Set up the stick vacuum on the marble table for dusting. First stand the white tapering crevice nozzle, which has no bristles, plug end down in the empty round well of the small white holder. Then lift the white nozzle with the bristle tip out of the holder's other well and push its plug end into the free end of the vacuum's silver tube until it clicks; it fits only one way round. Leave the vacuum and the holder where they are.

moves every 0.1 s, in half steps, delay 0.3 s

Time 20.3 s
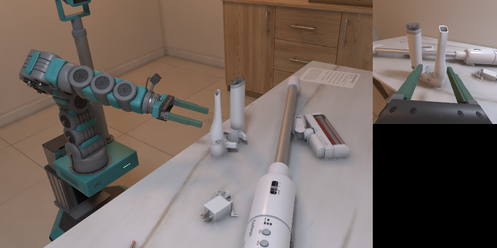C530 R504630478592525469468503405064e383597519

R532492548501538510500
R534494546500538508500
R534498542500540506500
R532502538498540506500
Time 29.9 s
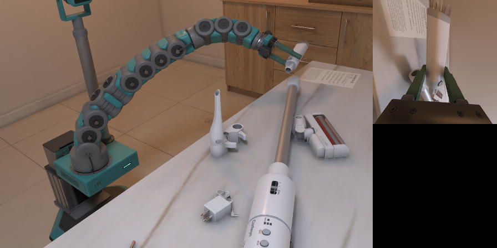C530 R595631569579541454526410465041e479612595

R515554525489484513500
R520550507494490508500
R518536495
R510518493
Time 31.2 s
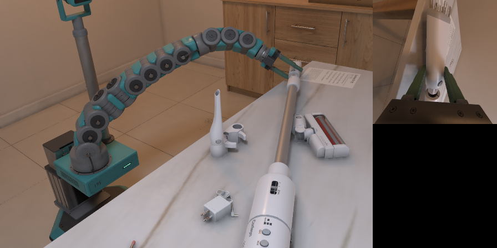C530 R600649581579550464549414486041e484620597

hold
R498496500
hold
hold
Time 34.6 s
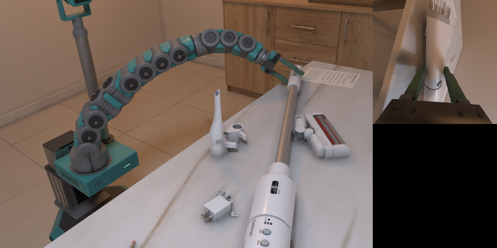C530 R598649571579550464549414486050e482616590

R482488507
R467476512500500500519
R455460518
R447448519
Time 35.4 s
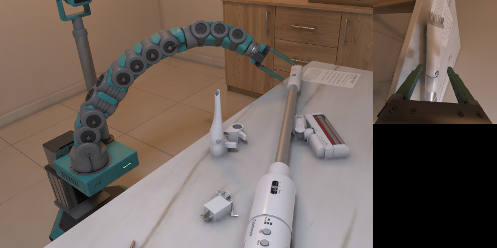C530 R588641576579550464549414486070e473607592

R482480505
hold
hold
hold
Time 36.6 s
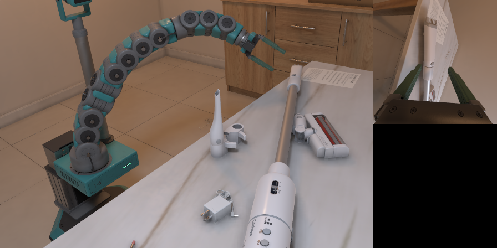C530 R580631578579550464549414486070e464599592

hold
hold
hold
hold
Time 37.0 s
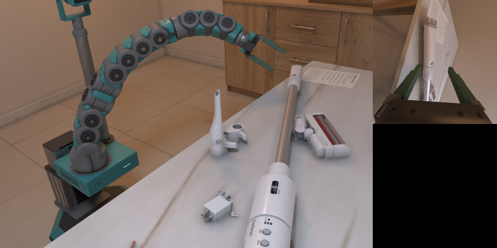C530 R580631578579550464549414486070e464599592

done
